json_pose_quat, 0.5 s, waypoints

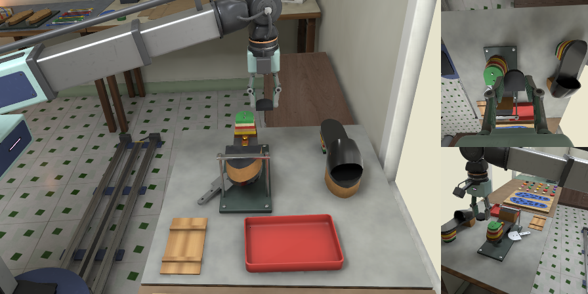R 810 183 934, 0 0 -100, 100 0 0, 41. Camera 801 -654 1386, -11 81 -57, 99 7 -8
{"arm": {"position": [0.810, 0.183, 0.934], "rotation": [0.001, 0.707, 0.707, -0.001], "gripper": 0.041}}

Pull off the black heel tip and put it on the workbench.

{"arm": {"position": [0.869, 0.177, 0.837], "rotation": [0.002, 0.710, 0.704, 0.002], "gripper": 0.030}}
